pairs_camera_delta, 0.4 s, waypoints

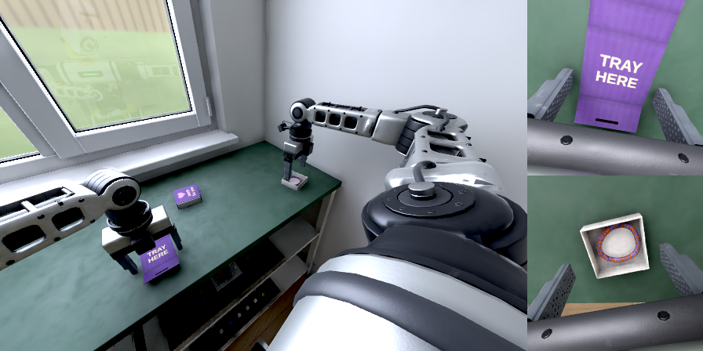R 115 -22 636, 0 81 59, 63 -46 62, 94. L -256 193 423, 0 81 59, 80 -35 48, 88. Base. Camera 420, 0 -81 -59

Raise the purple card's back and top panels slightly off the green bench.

R: position x=+0 y=+0 z=+0 | L: position x=-42 y=-50 z=+34 | base forward=+0 left=+0 turn_left=+0.0
